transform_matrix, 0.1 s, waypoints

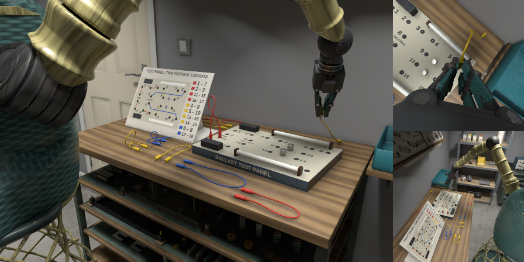R 816 -449 194, 37 20 -91, 48 -88 1, 11. Base. Camera -120 -817 441, 67 67 -33, 70 -71 -2
matrix: 0.792 0.483 0.373 0.816 0.441 -0.876 0.196 -0.449 0.421 0.009 -0.907 0.194; gripper: 0.011
base: 0.000 0.000 0.000

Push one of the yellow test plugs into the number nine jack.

matrix: 0.780 0.185 0.598 0.785 0.153 -0.983 0.104 -0.396 0.606 0.010 -0.795 0.172; gripper: 0.000
base: 0.000 0.000 -0.001
